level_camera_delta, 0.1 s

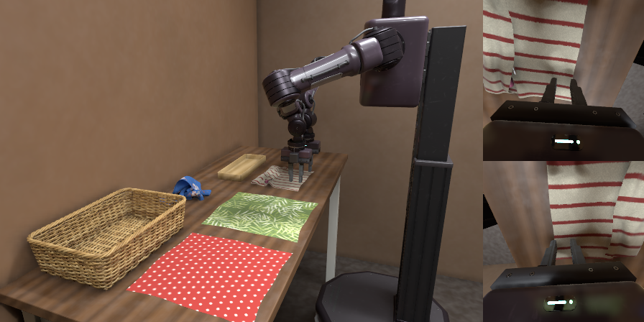R 260 461 1412, 0 100 0, -92 0 39, 26. L 200 462 1285, 0 100 0, 92 1 -40, 27. Base. Camera 489, -1 29 96, 100 3 0

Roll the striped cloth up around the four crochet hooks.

R501505500 L501505500 B500500500
